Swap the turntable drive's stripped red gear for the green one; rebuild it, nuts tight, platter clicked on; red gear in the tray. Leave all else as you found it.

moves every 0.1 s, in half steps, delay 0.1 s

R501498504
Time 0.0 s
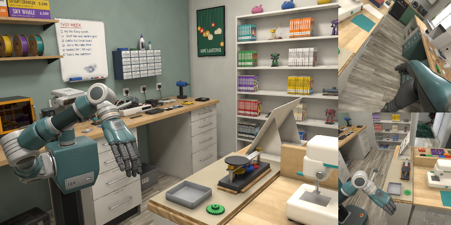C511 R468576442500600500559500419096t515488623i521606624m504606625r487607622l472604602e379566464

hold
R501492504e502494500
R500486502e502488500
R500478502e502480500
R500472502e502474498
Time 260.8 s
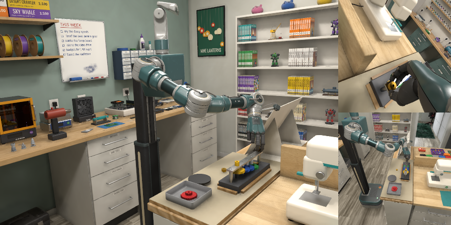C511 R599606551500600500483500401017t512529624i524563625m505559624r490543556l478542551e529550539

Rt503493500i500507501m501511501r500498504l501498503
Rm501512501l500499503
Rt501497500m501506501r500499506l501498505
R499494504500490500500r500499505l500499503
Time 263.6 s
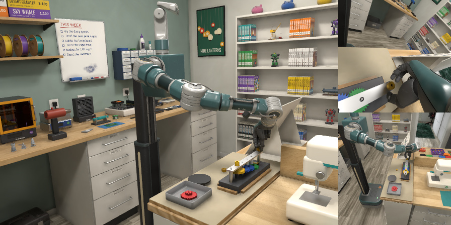C511 R599604551500600501480499598033t515523624i524570626m506571625r490540566l479539560e531540536

R500500500498402500500t500503501i500495500m500497501
R498504502496432501500t500509501i500490500m500491501
R494506503496458499500t500512500i500492500m500488500e552496609
R492504499496476499500t500506500i500496500m500494500e534498586
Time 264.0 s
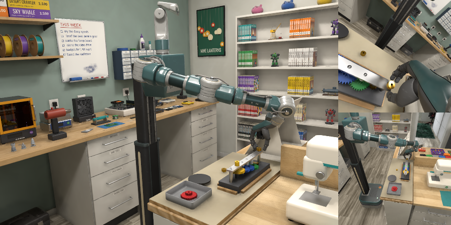C511 R600605551500600502428499569022t515528625i524564626m506565626r490540566l479539560e547537560

Rt500503499m500498499e515500544
R494498501t501507497i499494498m500498498r500500499l500500499
Rt502515495i499491497m500493497r500500497l500500497
R496500499498510500500t503521493i498487496m500490496l501500497e489500467
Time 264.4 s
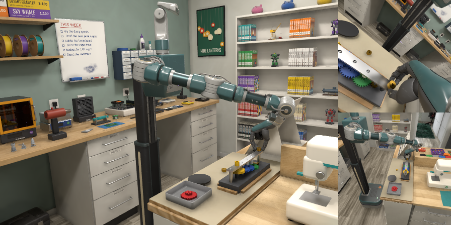C511 R599606551500600501423500564014t515532624i524563626m506561625r490540566l478539559e549537567

R498500498498526500500t503519493r500500497e468502414
R496500499498552500500t503519494i498487496r500500497l501501498
R494500499500578498500t503518493i497485495m499493497l501501498
R494498499500596498500r500500497l500500498
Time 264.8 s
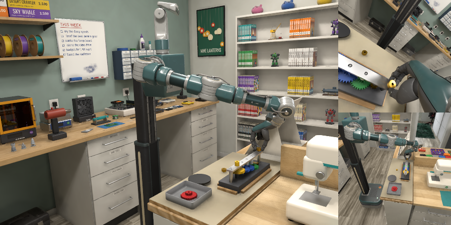C511 R600606551499600499443500582011t514535624i525562626m507558624r490540562l479540556e539539545

R494498501500604500500t504519493r500500497l500500498e400518390
R494500501500608500500
R494500503500608500500t505519493r500501497l500501498
R496500503500606500500e407506436
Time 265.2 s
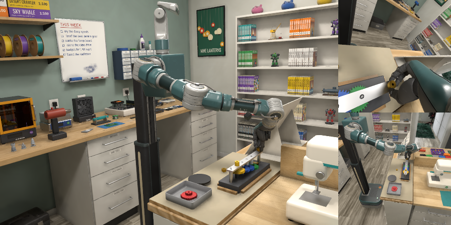C511 R599606550499600499515501599011t513534624i524562626m506558624r490540559l479540553e517542524

R497500505500600500500
R497500505500592498500t506519493r499501499l500501499e439480459
R497500505500580498500
R499500504500570500500
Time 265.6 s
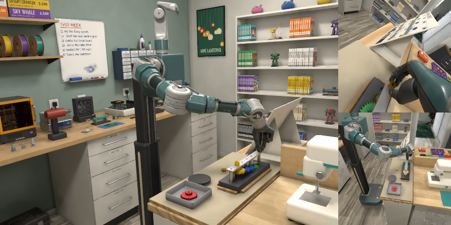C511 R599606550499600499575501566011t513534624i524562626m506557624r490542557l478541552e504539515

R499500506500566500500m500495498r500501499l500500499e492468487
R499500506500566500500
R499500506500564498500
R499500506498564498500
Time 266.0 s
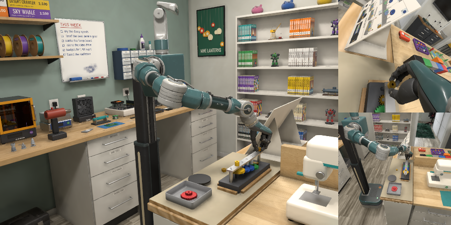C511 R599606550499600500597501524011t513534624i524561626m506557624r490542556l478542551e502535513

R501500506498574500500
R501500506498590500500t506520493r500501500
R503500506498600500500e537542533
R503500506498606498500
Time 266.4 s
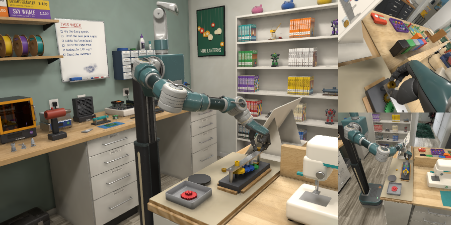C511 R598606550499600500594501467011t513533624i524561626m506557624r490543556l478542551e506542517

R505500505498608498500e565534553
R505500505498608500500
R505498503498606500500
R505498503498606500500t509522492m500497499e566528573
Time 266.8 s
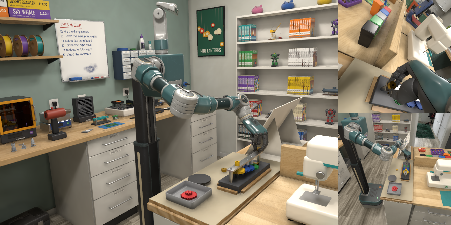C511 R598606551500600501544501410011t512533624i524560625m505556624r490543556l478542551e520550530

R505498503498592500500t505511497i499494498m500498499
R505498503498566500500t501500500i500499500m500499500e542506546
R504498501498538500500t500499500i500501500m500500499
R502498502498516500500t501498500i500502500m500501500
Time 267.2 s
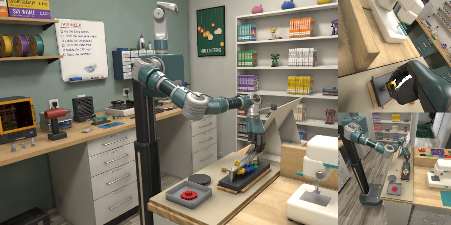C511 R598606551500600501488501401013t511531624i524561626m505557625r490543556l478542551e528552539

Rt502499500i500503500m500502500
Rt502498500i500503500m500503500
Rt503493500i500508500m501511500r500498503l500499503
Rt504492500m501513500r500499503
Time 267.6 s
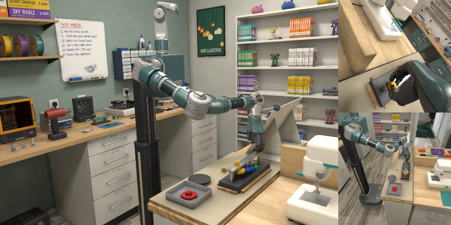C511 R599606551499600500484500401019t512528624i524564626m505560624r490543556l478542551e529552540

Rt503495500m501510501r500498506l501498506
R498498502500498500500t501499500m500503501l501499503
R500492502500486500500
R500488502500466498500t500501500r500500502l500500502e486484474
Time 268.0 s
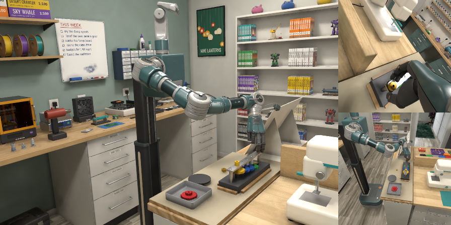C511 R599606551499600500485500401034t515522624i524570626m506571625r490541562l478540556e528552539

R500490502500436498500r500500502e468474450
R498496500502410500500r500500502e449472435
R498498500502398500500r500500502l501500502
R498500502502394500500e433470436
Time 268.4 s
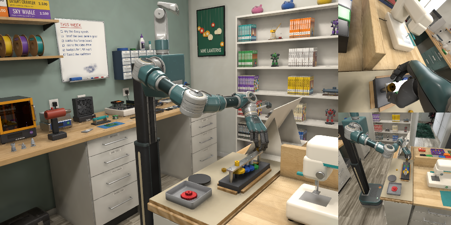C511 R599604551500600500537500407033t515523624i524570626m506571625r490541564l478539558e518546527

R498500502500394500500
R499500504500394500500r500499501e437464449
R501500504502394500500
R500498502504396499500e464450467
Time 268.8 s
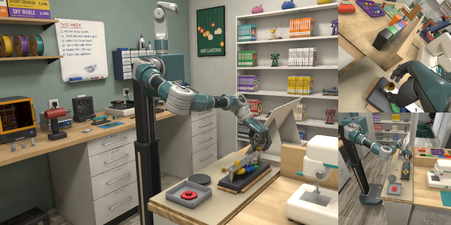C511 R599604551499600499592501460033t515523624i524570626m506571625r490540566l479539559e506539516

R500498502504412499500
R502496502502428498500e496456488
R500498502502436498500
R500498502502440500500
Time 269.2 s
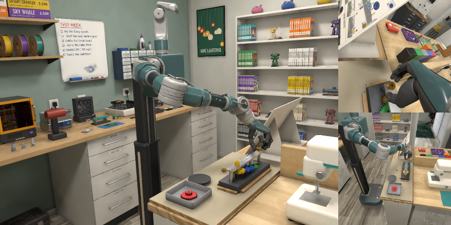C511 R599604551499600500598501521033t515523624i524570626m506571625r490540566l479539559e504530513

R500498502500440500500
R503496504500438498500
R501498504502436500500e511558519
R499500504502424500500e519578531
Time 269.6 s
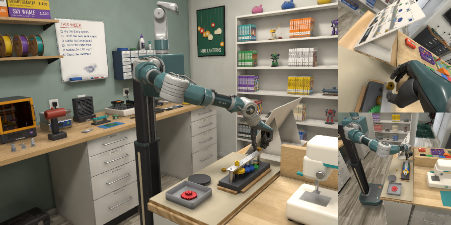C511 R599604550500600499579501561033t515523624i524570626m506571625r490540566l479539559e506535515

R497500505502412500500
R499500504500404500500
R501498504500398498500
R501498504500394498500
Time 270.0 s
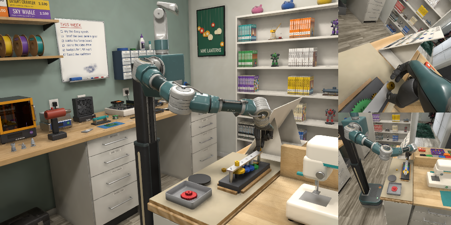C511 R599604550500600500527500596033t515523624i524570626m506571625r490540566l479539559e519542525

R499498504500392500500e606474593
R499498504498392500500
R500498500498394498500t500501500i500498500m500498500
R498504500498416500500t500507500i500492500m500493500
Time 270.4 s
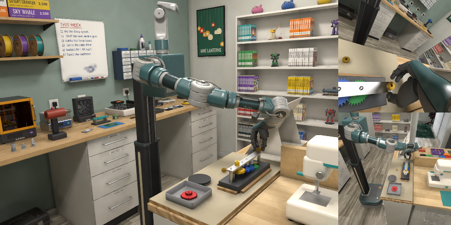C511 R599605551501600501451499587033t515523624i524570626m506571625r490540566l479539559e540538546

R494506503496444501500t500512500i500489500m500488500
R492504503496470501500t500502500i499498500m500499500
Rt501506498i499497498m500498498r500500498l500500499
R494498499t501511496i498494497m500497497r500500497l500500497
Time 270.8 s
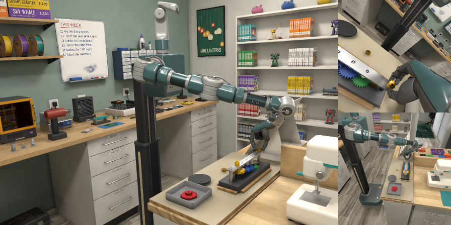C511 R599606551500600502423499564019t515530624i524564626m506564625r490540566l479539559e547537561

Ri499493498m500494498r500500497e497498494
R496498501498512500500i499493499r500500497l501500497
R496500501498528500500t502510498i499492499m500496500r500500497l501501498
R496500501498550500500t502512497i499490498m500495499r500500497l501501498e457508420
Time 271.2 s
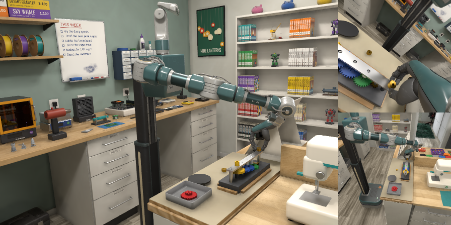C511 R600606551499600500427499568014t514533623i524563625m506561624r490540562l479540556e546537557

R494500501498568498500t503513496i499489497m500494498r500500497l500500498
R496500499500580498500t503517494i498489496l500500498
R496500501500592500500t504518494m500494497r500501497l500500498e414514402
R496500503500602500500t505519494i497488496m500493497l500501498
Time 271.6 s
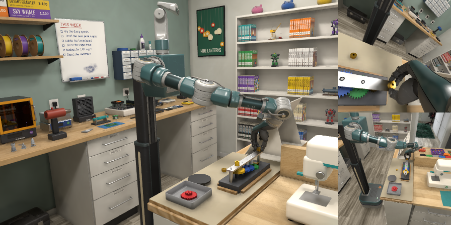C511 R599606551500600500469500595012t513534623i524562625m506559624r490540559l479540553e530540535

R496500503500606500500i498487496
R496500503500606500500e404508430
R497500505498600500500r499501499l500501499
R497502505498596498500
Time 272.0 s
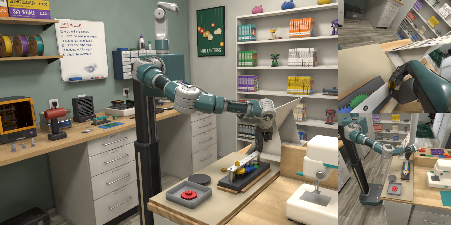C511 R599606550499600500544501590012t513534624i525562626m506559624r490541557l479541552e511541519

R499502504500584498500
R499502504500572500500t507519493r500502499e472472478
R499502504498566500500
R499502506498566500500
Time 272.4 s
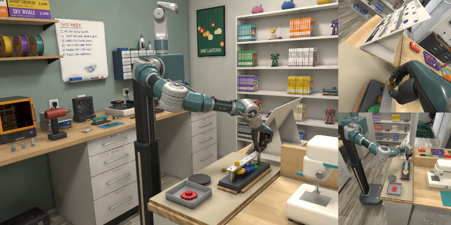C511 R599606550499600500586501550011t514534624i525561626m506558624r490542556l478542551e503536514

R499502506500566500500
R499502506500566500500
R501502506498572498500
R501502506496586499500
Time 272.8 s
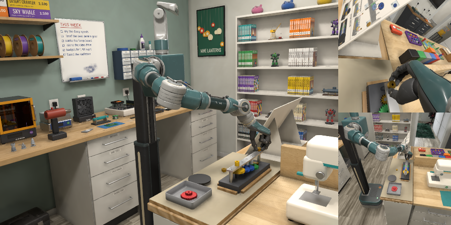C511 R598606550499600501600501504011t514533624i525561626m506558623r490543556l478542551e502538514

R503502506498598500500
R503502506498604500500
R505500505496606501500e563536551
R505500505496606501500
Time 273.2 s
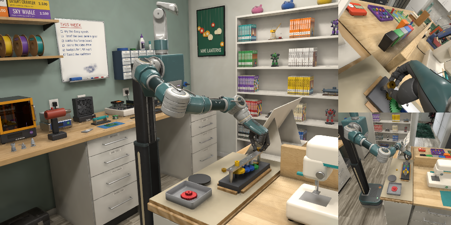C511 R598606550500600501578501438011t514533624i525561625m506557623r490543556l478542551e511547522

R505500503496608501500t507520493m500496499e571530568
R505500503498608500500
R505500503498598500500t506514496i498493498m500497499
R505500503496574501500t501503499i500498499m500499499e547510555
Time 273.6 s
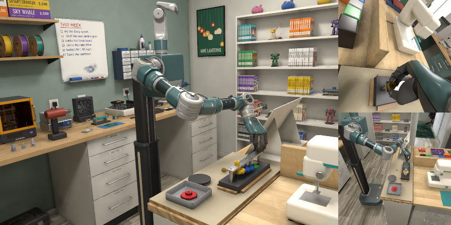C511 R598606551500600501513501401012t513532624i524560625m506557624r490543556l478542551e524553536

R504500501496546501500t500499500i500501500m500500499
R504500501498522500500t501499500i500502500m500501500e519492515
Rt502499500i500503500m500502500
Rt502499500i500503500m500503500
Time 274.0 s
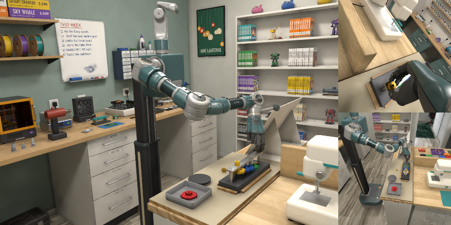C511 R599606551500600500483500401016t512529624i524562625m506559624r490543556l478542551e528553540

Rt502494500i500507500m500509500r500499502l500499501
Rt502493500i500507500m500511501r500497503l501497503
Rt502495500i499506500r500498506l500499504
Rm500504501r500499504l500499503
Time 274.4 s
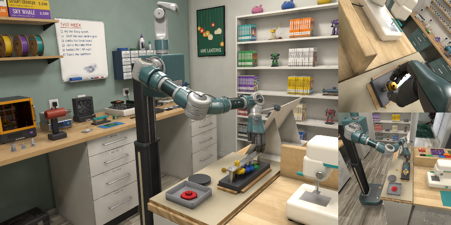C511 R599606551500600500483500401031t514523624i524569625m506569624r490541558l478540553e529553540

R498494502500488500500l500501504
R498488502500472500500t500501500r500500502l501499504
R500488502500446500500r500500502l501499504
R500494500500416500500r500500502
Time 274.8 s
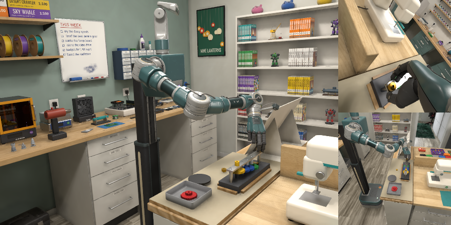C511 R599605551500600500498500400033t515523624i524571625m506571625r490540562l478540558e525551535

R498498500502400500500r500500502e441470430
R498500502502394500500r500500502
R498500502502394500500r500500502e434466438
R499500504502394500500
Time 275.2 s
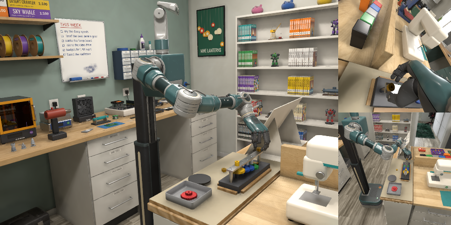C511 R599605551499600500565500424033t515523624i524571625m506571625r490540565l479539559e512545522

R501498504502396500500e442464454
R501498504502398500500
R500498502502408498500e476448473
R500500502504422497500
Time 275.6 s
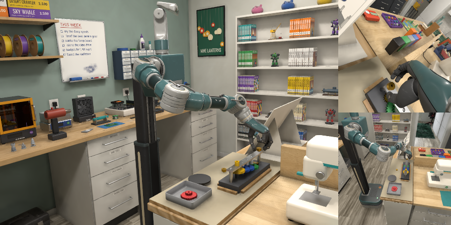C511 R599605551499600499599501490033t515523624i524571625m506571625r490540566l479539559e503536514

R502498500504432499500
R500498502502436500500
R500496502500438498500
R500498502500438498500
